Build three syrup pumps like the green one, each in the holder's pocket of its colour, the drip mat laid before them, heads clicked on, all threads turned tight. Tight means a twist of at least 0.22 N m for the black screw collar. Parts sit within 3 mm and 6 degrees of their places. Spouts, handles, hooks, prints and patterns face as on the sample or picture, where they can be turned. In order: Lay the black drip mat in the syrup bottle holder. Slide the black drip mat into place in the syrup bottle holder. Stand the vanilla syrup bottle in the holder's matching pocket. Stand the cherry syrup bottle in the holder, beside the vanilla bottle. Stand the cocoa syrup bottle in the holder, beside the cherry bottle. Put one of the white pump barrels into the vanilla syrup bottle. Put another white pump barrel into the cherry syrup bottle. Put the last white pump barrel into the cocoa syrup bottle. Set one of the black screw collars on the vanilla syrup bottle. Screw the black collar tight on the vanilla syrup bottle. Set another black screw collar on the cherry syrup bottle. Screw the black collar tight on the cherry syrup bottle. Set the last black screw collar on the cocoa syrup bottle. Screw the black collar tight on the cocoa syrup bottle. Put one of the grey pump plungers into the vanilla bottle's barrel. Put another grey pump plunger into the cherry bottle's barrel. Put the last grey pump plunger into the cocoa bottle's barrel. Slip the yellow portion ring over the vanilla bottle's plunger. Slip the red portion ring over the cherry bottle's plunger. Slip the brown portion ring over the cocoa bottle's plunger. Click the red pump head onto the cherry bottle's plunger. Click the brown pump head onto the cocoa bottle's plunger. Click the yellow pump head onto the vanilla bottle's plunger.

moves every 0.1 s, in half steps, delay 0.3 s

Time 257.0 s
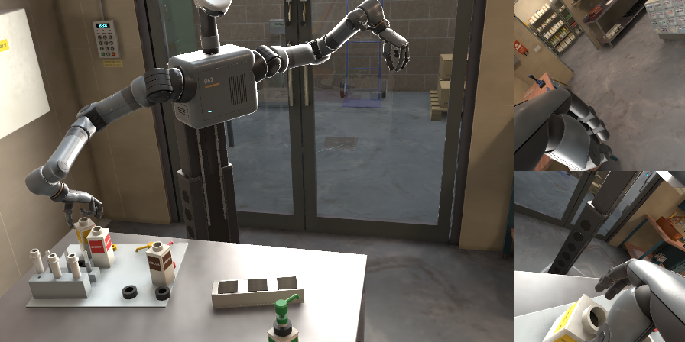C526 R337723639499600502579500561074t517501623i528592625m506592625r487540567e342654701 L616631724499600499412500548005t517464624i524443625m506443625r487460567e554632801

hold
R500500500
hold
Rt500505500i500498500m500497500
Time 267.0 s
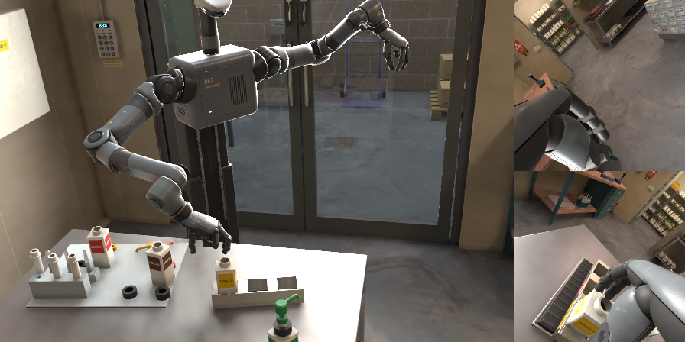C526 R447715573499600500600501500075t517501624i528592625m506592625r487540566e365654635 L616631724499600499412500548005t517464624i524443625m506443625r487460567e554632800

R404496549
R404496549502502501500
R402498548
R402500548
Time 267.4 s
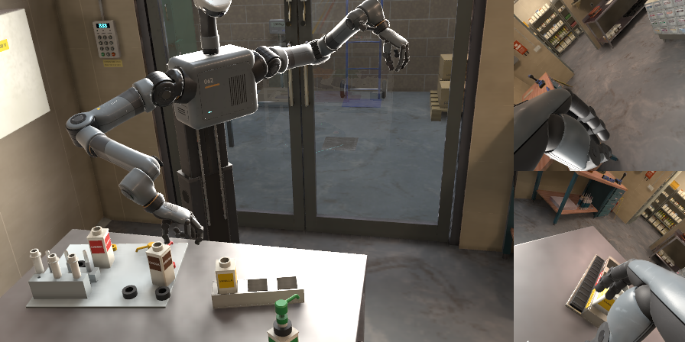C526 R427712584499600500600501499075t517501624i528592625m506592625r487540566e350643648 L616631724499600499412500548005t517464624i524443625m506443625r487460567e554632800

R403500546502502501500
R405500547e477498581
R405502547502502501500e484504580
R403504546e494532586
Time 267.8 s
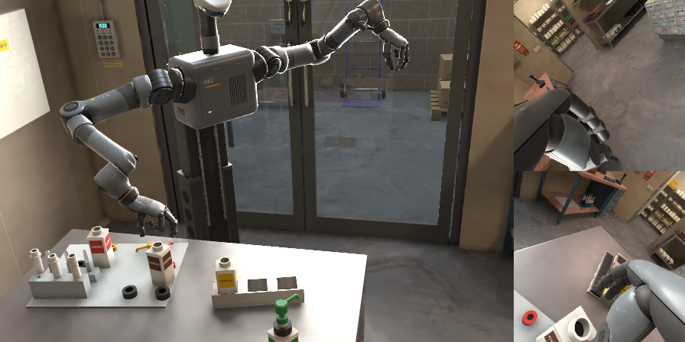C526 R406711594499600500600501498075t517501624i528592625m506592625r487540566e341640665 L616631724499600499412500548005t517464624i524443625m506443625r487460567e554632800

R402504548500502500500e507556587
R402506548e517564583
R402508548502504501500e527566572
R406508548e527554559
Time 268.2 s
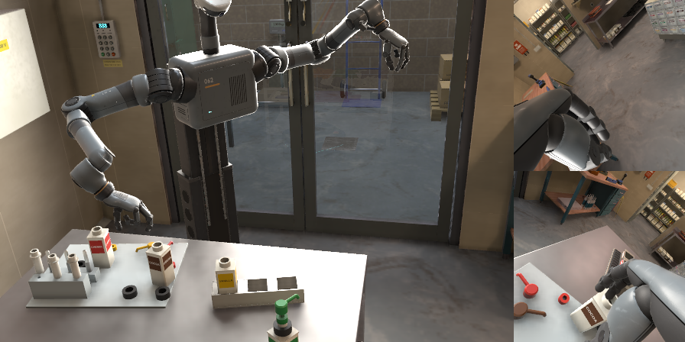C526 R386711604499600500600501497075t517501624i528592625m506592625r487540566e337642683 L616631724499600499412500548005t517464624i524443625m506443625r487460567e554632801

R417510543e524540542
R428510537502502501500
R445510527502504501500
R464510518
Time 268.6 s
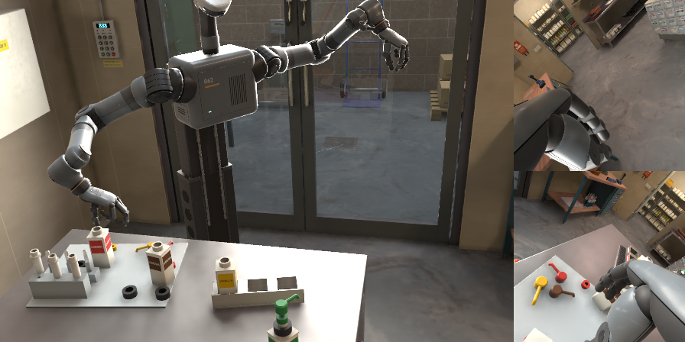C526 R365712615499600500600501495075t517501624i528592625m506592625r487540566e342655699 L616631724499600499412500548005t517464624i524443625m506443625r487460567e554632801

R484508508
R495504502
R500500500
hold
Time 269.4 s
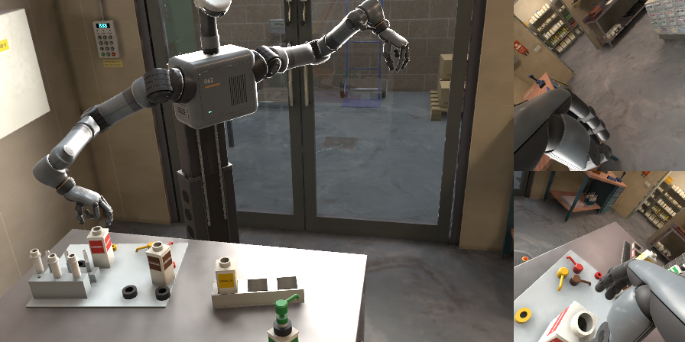C526 R353714621499600501600501493075t517501624i528592625m506592625r487540566e344657704 L616631724499600499412500548005t517464624i524443625m506443625r487460567e554632801

R500556500
R500548500500500500500
R500534500
R500518500
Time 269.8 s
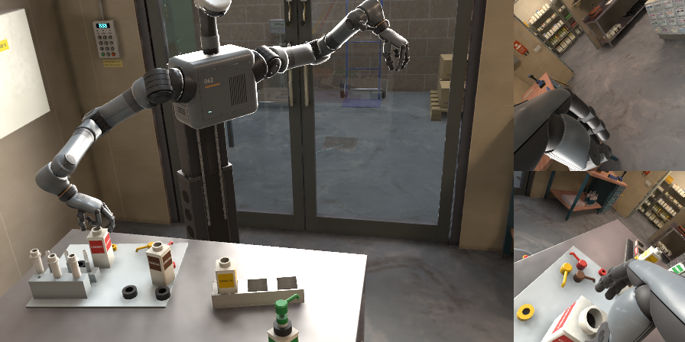C526 R353722622499600501600501493075t517501624i528592625m506592625r487540566e345660704 L616631724499600499412500548005t517464624i524443625m506443625r487460567e554632801

hold
hold
hold
Rt500505500i500496500m500495500
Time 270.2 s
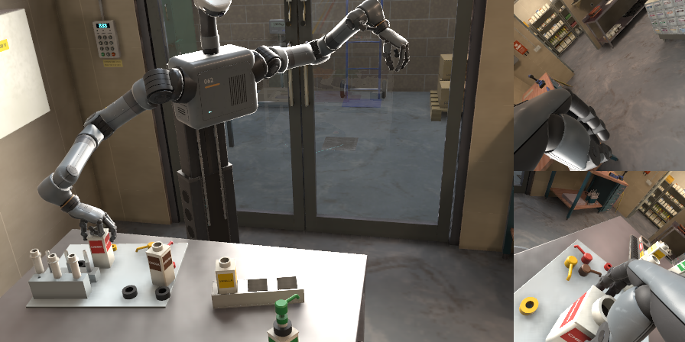C526 R353729622499600502600501493075t517501624i528592625m506592625r487540566e346662702 L616631724499600499412500548005t517464624i524443625m506443625r487460567e554632801

hold
Ri500496500
Rt500504500i500496500m500495500
Rt500504500i500496500m500495500
Rt500504500i500496500m500495500
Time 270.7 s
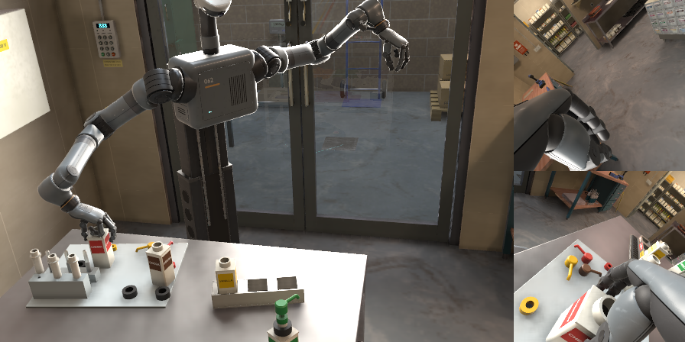C526 R353729622499600501600501493068t517504624i527589625m506589625r487540566e346662702 L616631724499600499412500548005t517464624i524443625m506443625r487460567e554632801

Rt500504500i500496500m500495500
Rt500504500i500496500m500494500
Rt500504500i500496500m500494500
Rt500499500i500495500m500499500
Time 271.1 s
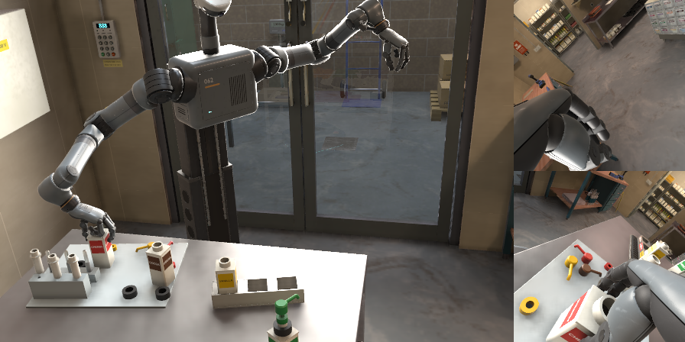C526 R353729622499600501600501493059t517508624i527584625m506583625r487540566e346662702 L616631724499600499412500548005t517464624i524443625m506443625r487460567e554632801

Ri500495500m500500499
Rt500501500i500500499m500498499
Rt501512499i500497499m500494498r500500499
Rt501523498i499492499m500489498r500500497
Rt502529496i499487499m500486497
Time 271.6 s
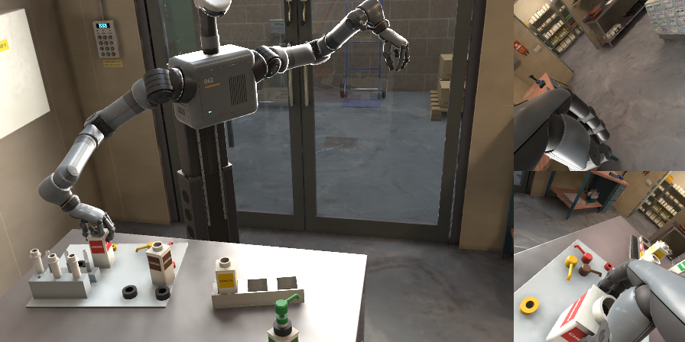C526 R353729622499600501600501493054t517508624i526579625m506580625r487540566e346662702 L616631724499600499412500548005t517464624i524443625m506443625r487460567e554632801

Rr500500497
R500486500t502527495i499486498m500484496r500500497
R503466499r500500497
R516440494t502528495r500500497
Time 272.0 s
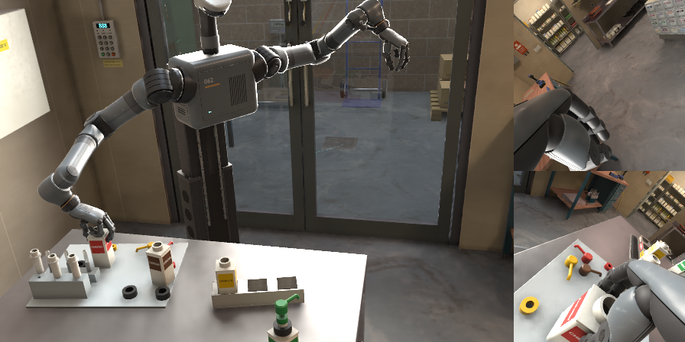C526 R353729622499600501600501493051t517512624i526579625m506579625r487540564e346662702 L616631724499600499412500548005t517464624i524443625m506443625r487460567e554632801

R534420486500498500500
R555414477m500485496r500501497
R571422471502498501500e488484478
R582432465e488486467
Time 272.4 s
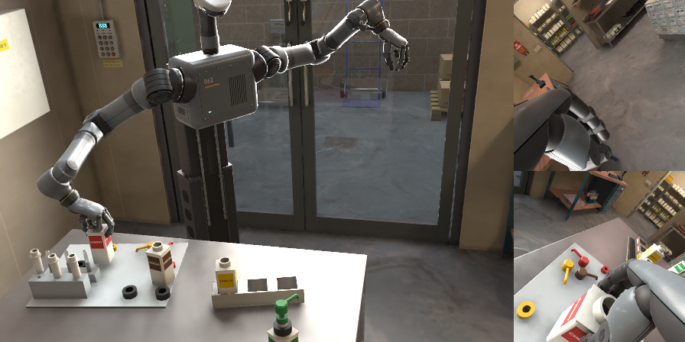C526 R354723621499600501600501493050t517511624i526578625m506578625r487540561e345660703 L616631724499600499412500548005t517464624i524443625m506443625r487460567e554632801

R588438461501498498500r500501498
R590446461
R594450461498498499500
R596454462498498499500
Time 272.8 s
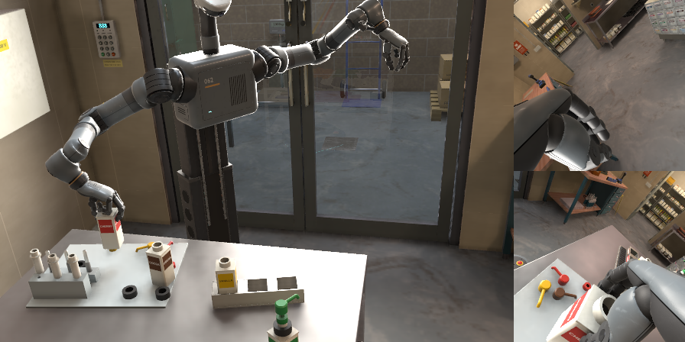C526 R368706615498600502600502494050t517511624i526578625m506578625r487541558e343657699 L616631724499600499412500548005t517464624i524443625m506443625r487460567e554632801

R599458461
R599462459500498500500
R598466458e506482418
R600470457e509478415
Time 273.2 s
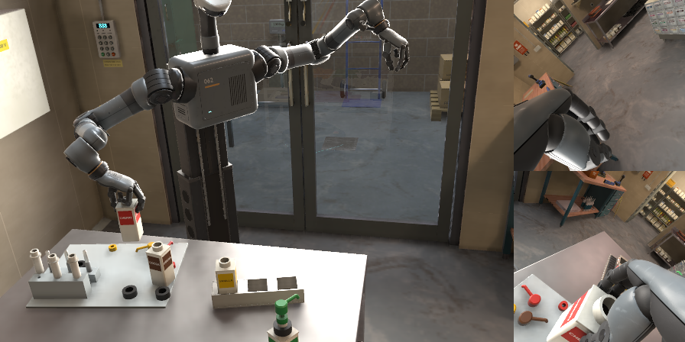C526 R388695606499600501600502496050t517511624i526578625m506578625r487542556e342656687 L616631724499600499412500548005t517464624i524443625m506443625r487460567e554632801

R600474457
R600478457499498497500
R603482456
R603486456
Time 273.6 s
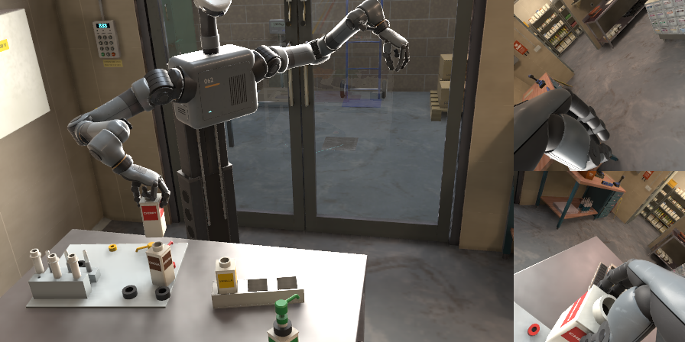C526 R410687597498600502600502497050t517511624i526578625m506578625r487542556e343653670 L616631724499600499412500548005t517464624i524443625m506443625r487460567e554632801

R605490457
R605498457498498499500
R605504455
R605512455
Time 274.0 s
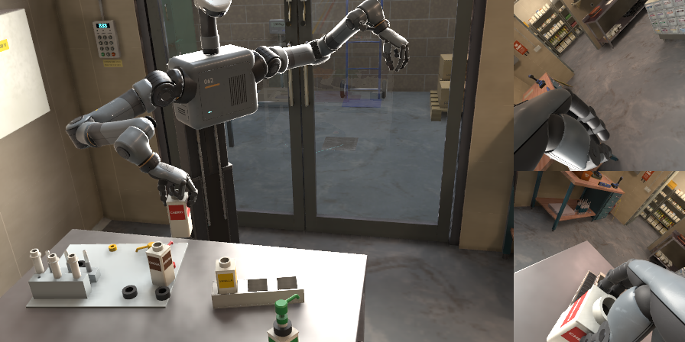C526 R432684588498600502600502498050t517511624i526578625m506578625r487542556e350648650 L616631724499600499412500548005t517464624i524443625m506443625r487460567e554632800

R605520457499498497500
R601532460
R596546462
R588562465498498499500
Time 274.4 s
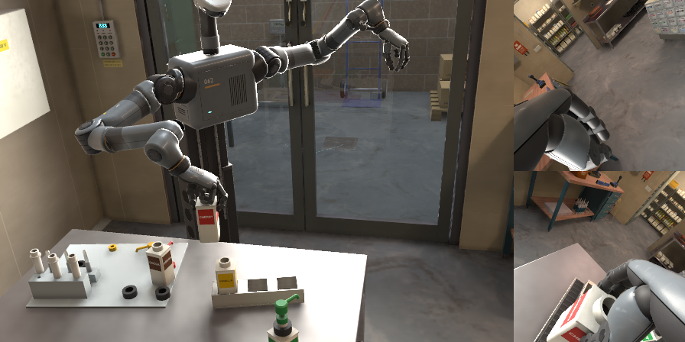C526 R454684579498600502600502498050t517511624i526578625m506578625r487542556e365648633 L616631724499600499412500548005t517464624i524443625m506443625r487460567e554632800

R575578471498496499500
R559588479
R538590488
R520578493
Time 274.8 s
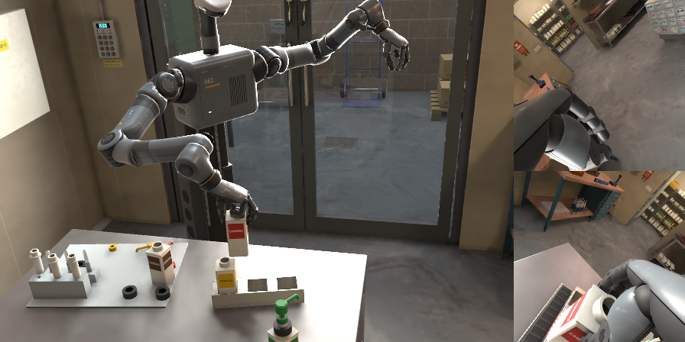C526 R474694570498600502600502499050t517511624i526578625m506578625r487542556e384655623 L616631724499600499412500548005t517464624i524443625m506443625r487460567e554632800

R507558499498498499500
R502534501
R500516500
hold
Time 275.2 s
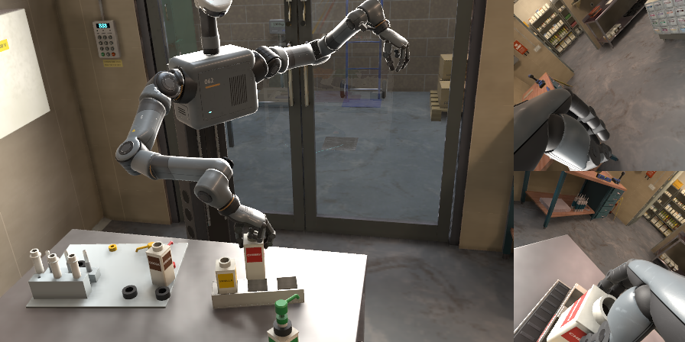C526 R483711567498600502600502501050t517511624i526578625m506578625r487542556e395661623 L616631724499600499412500548005t517464624i524443625m506443625r487460567e554632801

hold
hold
R499508502
R497518503
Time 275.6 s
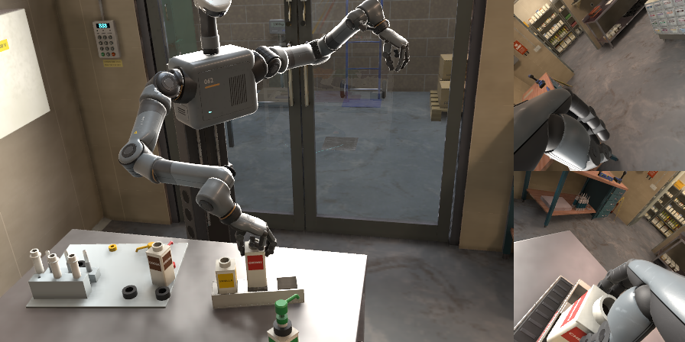C526 R484716567498600501600502501050t517511624i526578625m506578625r487542556e396663623 L616631724499600499412500548005t517464624i524443625m506443625r487460567e554632800

R497520501501498498500
R500516500
R500520500500500500500
R500528500
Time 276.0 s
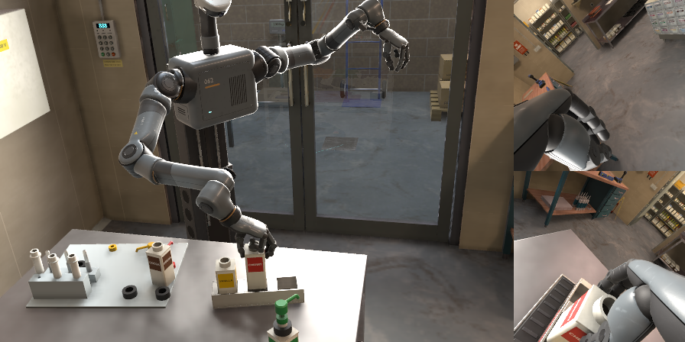C526 R483719567498600501600502502050t517511624i526578625m506578625r487542556e396664624 L616631724499600499412500548005t517464624i524443625m506443625r487460567e554632800

R500536500
R500538500
R499532502
R499522502
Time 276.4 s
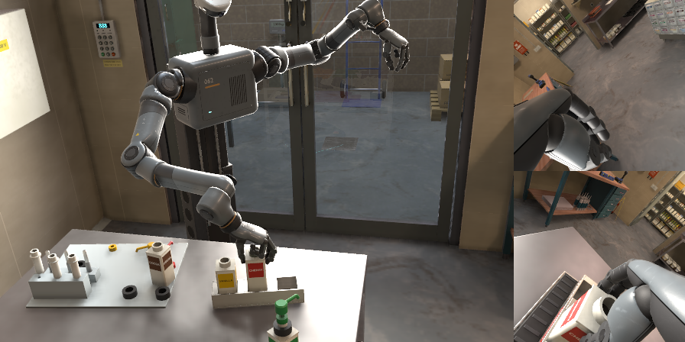C526 R483724567499600502600501502050t517511624i526578625m506578625r487542556e398665625 L616631724499600499412500548005t517464624i524443625m506443625r487460567e554632800

R500512500
hold
hold
Rt502521497i499490499m500489497r500501500
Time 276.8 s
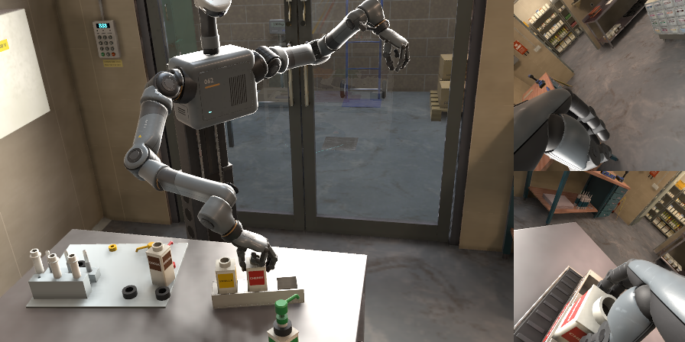C526 R483730567499600502600501502050t516511624i526578625m506578625r487542556e399667626 L616631724499600499412500548005t517464624i524443625m506443625r487460567e554632800

Rt501507500i500497500m500496500r500501500
Rt500499500i500501500m500501500r500499500
Rt500499500i500501500m500501500r500499500
Rt500499500i500502500m500502500
Rt500498500i500502500m500502500
Rt500495500i501506500m500507500r500500502
Rt500491500i501511500m500512500r500499505
Rt500493500r500498506
Rt500497500r500498506
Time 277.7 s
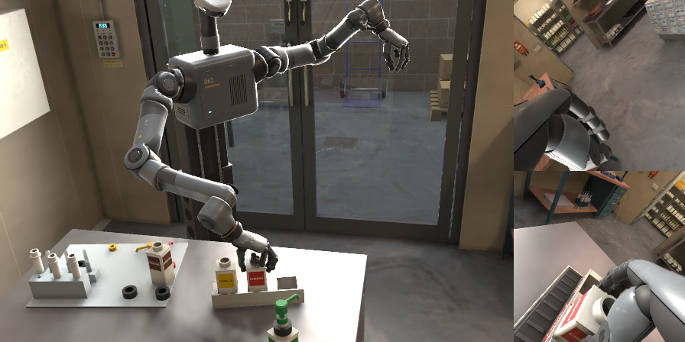C526 R483730567499600502600501502056t516508624i527581625m506580625r487542556e400667626 L616631724499600499412500548005t517464624i524443625m506443625r487460567e554632800

Rr500500505
R500498500r500500504
R500492500
R500470500
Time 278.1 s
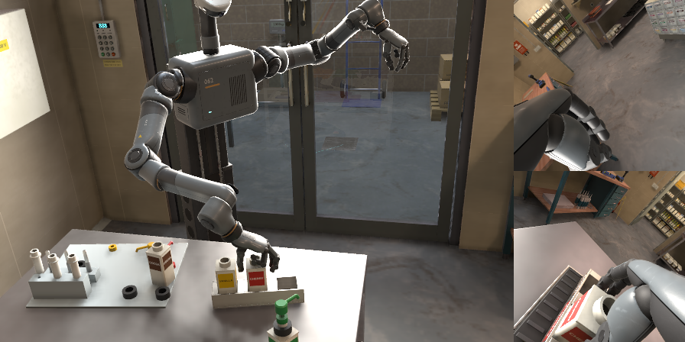C526 R483730567499600502600501502074t516501624i528591625m506592625r487540562e400667626 L616631724499600499412500548005t517464624i524443625m506443625r487460567e554632800

R495446502500502500500
R473436508500510500500
R445442518500518500500
R419456527500520500500
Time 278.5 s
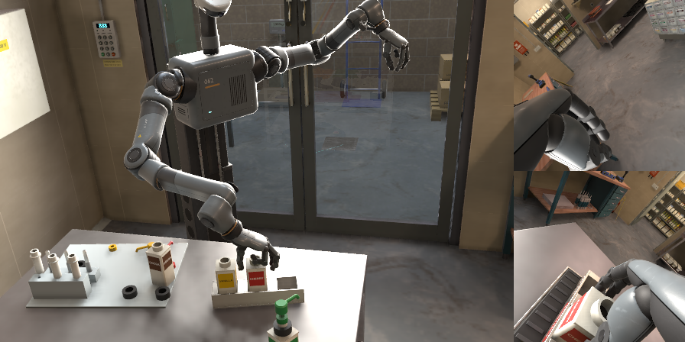C526 R483728567499600502600501502074t516501624i528591625m506592625r487540566e399667625 L616631724499600499412500548005t517464624i524443625m506443625r487460567e554632800

R402470533501518498500e393472538
R392482535503516499500
R392488535502514501500
R394490536502514501500
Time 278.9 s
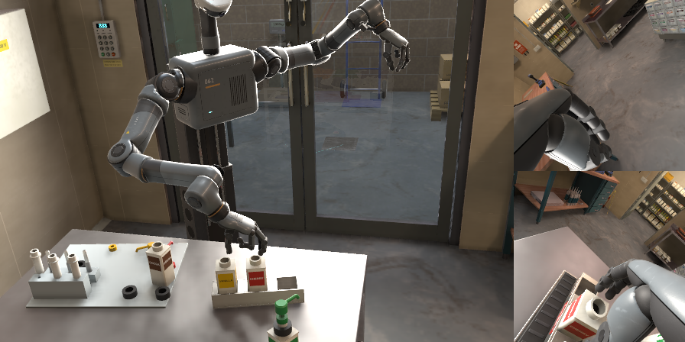C526 R473715570499600501600501491074t516501624i528591625m506592625r487540566e384663628 L616631724499600499412499548005t517464624i524443625m506443625r487460567e554632800

R393492538502514501500
R393494538500512500500
R391498537500512500500
R392500535502514501500
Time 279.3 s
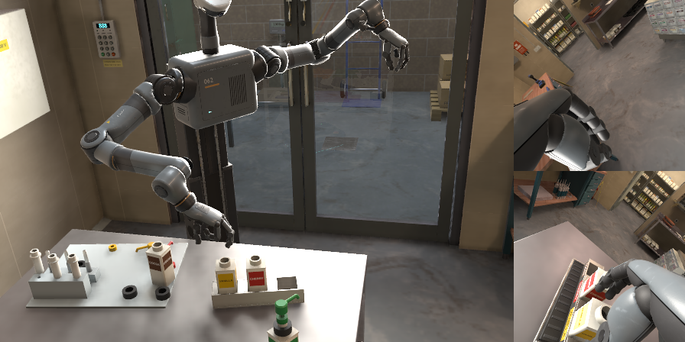C526 R450712578500600501598501480074t516501624i528591625m506592625r487540566e361655640 L616631724499600499412500548005t517464624i524443625m506443625r487460567e554632800

R395504534502516501500
R403508531502516501500
R415514527502518501500
R440516519501516503500
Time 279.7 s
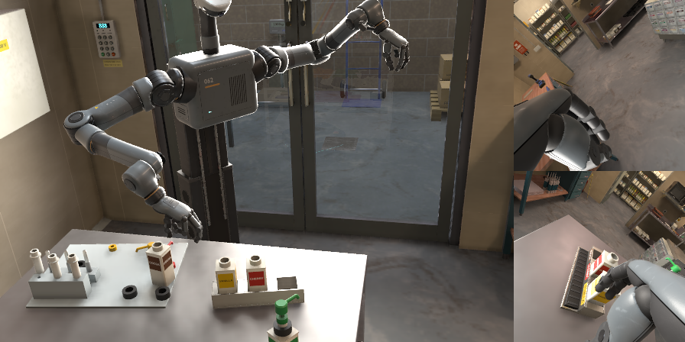C526 R427710586500600501595500470074t516501624i528591625m506592625r487540566e346644656 L616631724499600499412500548005t517464624i524443625m506443625r487460567e554632801

R468514508499512502500
R488508504500508500500
R496504500
hold
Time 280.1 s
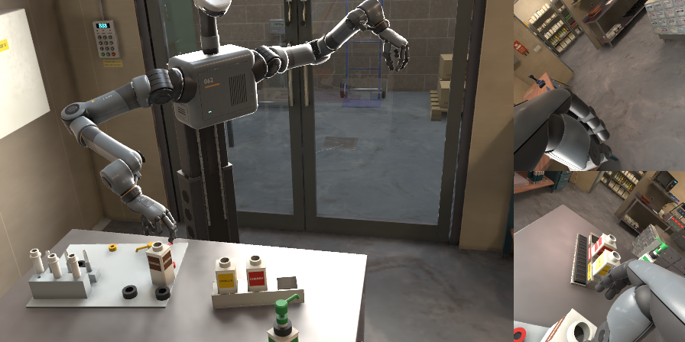C526 R410713592500600501591501459074t516501624i528591625m506592625r487540566e340643671 L616631724499600499412500548005t517464624i524443625m506443625r487460567e554632800

hold
R500524500
R501548498
R501560498
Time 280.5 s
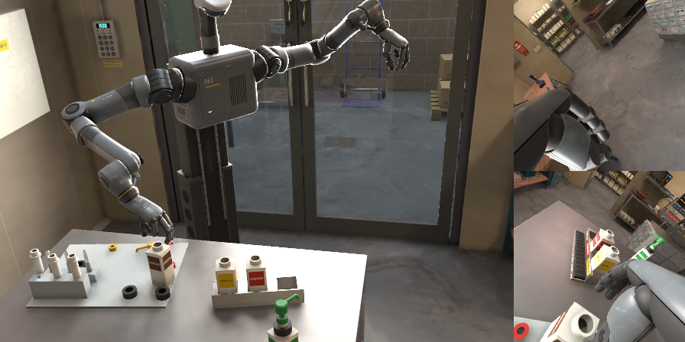C526 R408714592500600501590501456074t516501624i528591625m506592625r487540566e339644673 L616631724499600499412500548005t517464624i524443625m506443625r487460567e554632801

R501560498499498502500
R500550500
R499536502500500500500
R499518502
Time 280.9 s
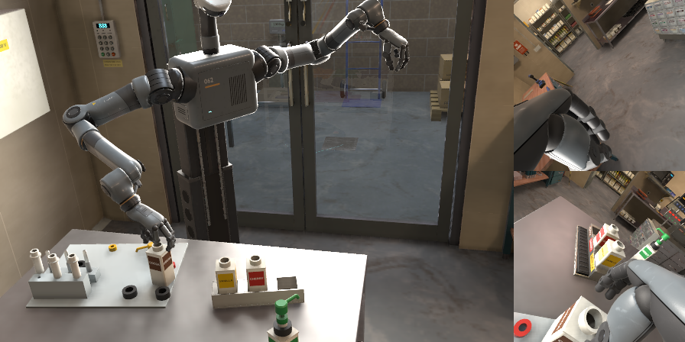C526 R408722592500600501590501456074t516501624i528591625m506592625r487540566e341647671 L616631724499600499412500548005t517464624i524443625m506443625r487460567e554632801

hold
hold
hold
Rt500501500i500498500m500498500
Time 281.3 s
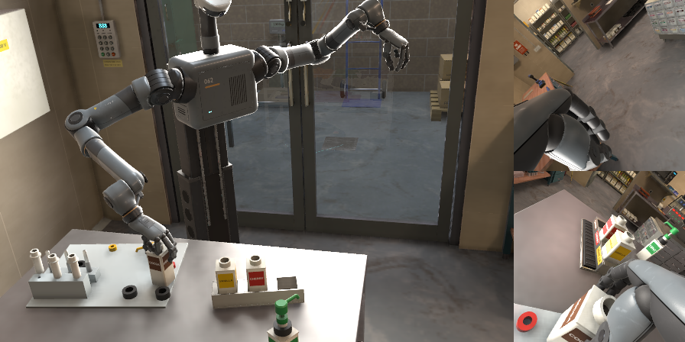C526 R408730592499600501590501456074t516501624i528591625m506592625r487540566e342650670 L616631724499600499412500548005t517464624i524443625m506443625r487460567e554632801

Rt500504500i500496500m500495500
hold
Rt500504500i500496500m500495500
Rt500503500i500496500m500495500
Rt500503500i500496500m500495500
Rt500503500i500496500m500495500
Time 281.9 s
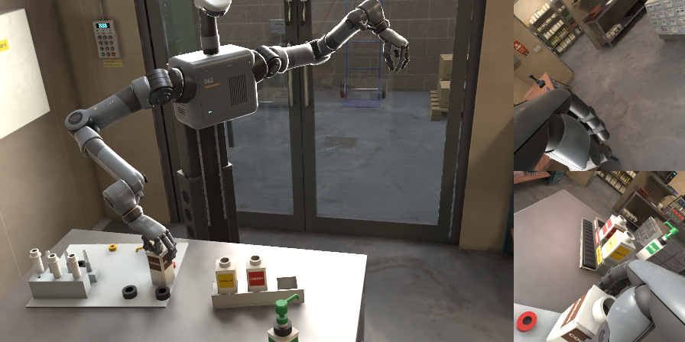C526 R408730592499600501590501456068t516504624i527588625m506588625r487540566e342650670 L616631724499600499412500548005t517464624i524443625m506443625r487460567e554632801

Rt500504500i500496500m500495500
Ri500495500m500494500
Rt500504500i500495500m500494500
Rt500499500i500495500m500499500
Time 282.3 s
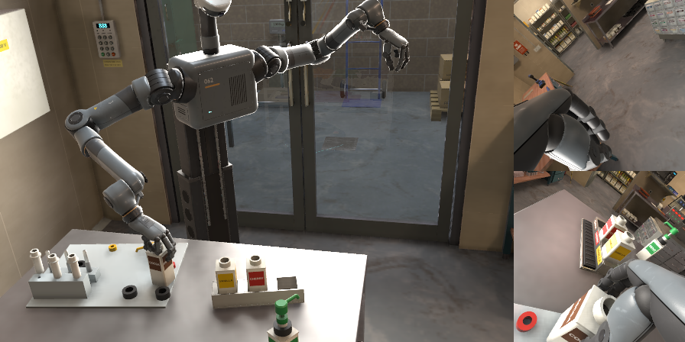C526 R408730592499600501590501456059t517507624i527584625m506583625r487540566e342650670 L616631724499600499412500548005t517464624i524443625m506443625r487460567e554632801

Ri500495500
Rt501509499m500495498
Rt501521498i500493499m500490497r500500497
R500496500t502529496i499489498m500487496
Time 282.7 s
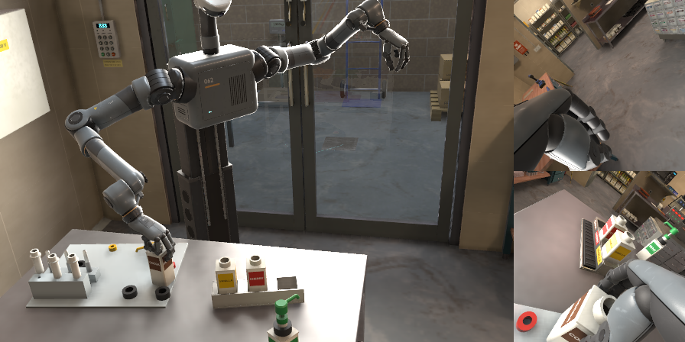C526 R408730592499600501590501456054t516508624i526578625m506579625r487540566e342650670 L616631724499600499412500548005t517464624i524443625m506443625r487460567e554632801

R503478499500498500500r500500497
R510458498500494500500t502529495i499486497m500485496r500500497
R534440492500490500500r500500497
R558428485500486500500r500500497
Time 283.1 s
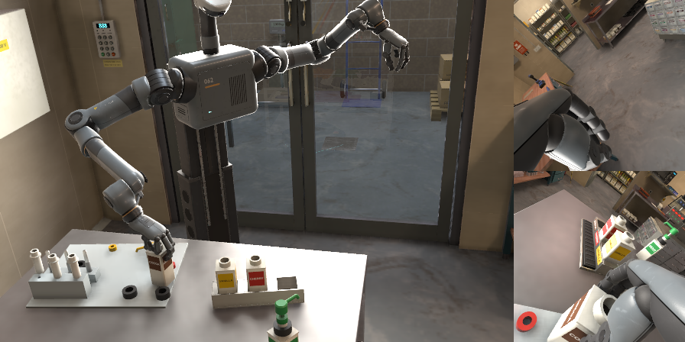C526 R408729592499600501590501456050t516510624i526577625m506577624r487540564e342650670 L616631724499600499412500548005t517464624i524443625m506443625r487460567e554632801

R576426479500486500500
R581432477500488500500t503528495i499487498r500501497
R587438478500490500500
R589442479500490500500
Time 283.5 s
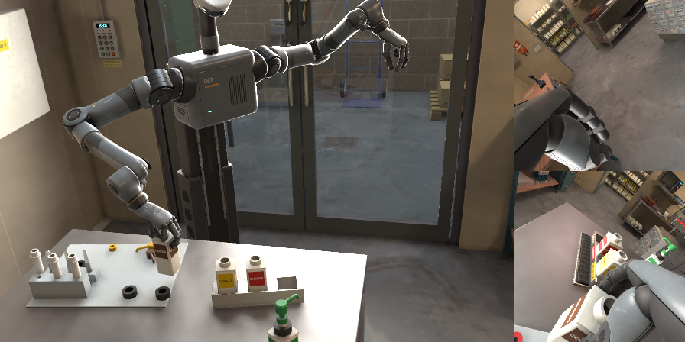C526 R417716590499600501593501464050t516511624i526577625m506577624r487540560e342646666 L616631724499600499412500548005t517464624i524443625m506443625r487460567e554632800

R590446477501490498500r500501499
R592448476501490498500
R594452476500490500500
R597456475498492499500r500501499
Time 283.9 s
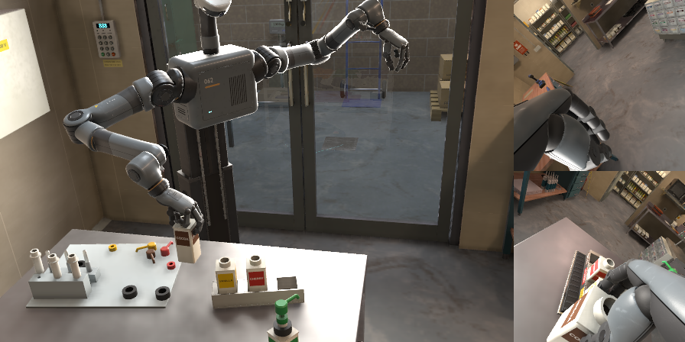C526 R435703585499600501596502471050t516511624i526577625m506577624r487541558e348644652 L616631724499600499412500548005t517464624i524443625m506443625r487460567e554632801

R599460476499492497500
R601464475499490497500
R601470475498490499500
R604478474498490499500
